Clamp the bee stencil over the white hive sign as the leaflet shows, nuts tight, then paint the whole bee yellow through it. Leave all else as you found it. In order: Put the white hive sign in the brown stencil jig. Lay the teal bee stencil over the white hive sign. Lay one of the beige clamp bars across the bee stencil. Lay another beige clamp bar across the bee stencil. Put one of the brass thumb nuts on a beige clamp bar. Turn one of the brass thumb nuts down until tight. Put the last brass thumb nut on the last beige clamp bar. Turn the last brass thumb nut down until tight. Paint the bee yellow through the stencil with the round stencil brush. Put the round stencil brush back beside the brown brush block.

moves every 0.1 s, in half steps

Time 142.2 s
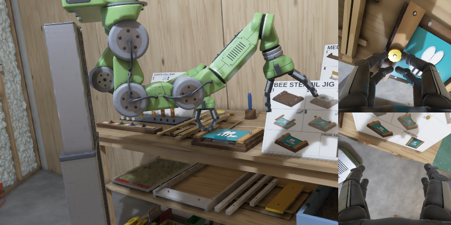C512 R592553516534594506590470468126t518426647i518574647m482574647r482426647e508537502 L533600625500600500593500463024t519520647i518480647m482491643r482509643e462550597

L489498504500570500500
hold
hold
hold
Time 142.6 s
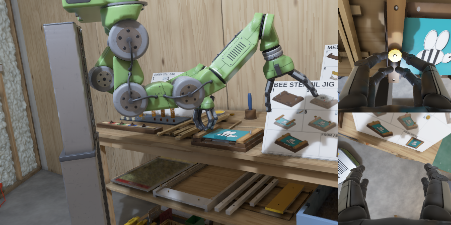C512 R592553516534594506590470468126t518426647i518574647m482574647r482426647e508537502 L532600626500600499578500437024t519520647i518480647m482491643r482509643e462550596

L495498503500544500500e500500500
L491498508500580500500
L492498507500564500500
L494500501500526500500t499491497i500514496m500501500r500499500
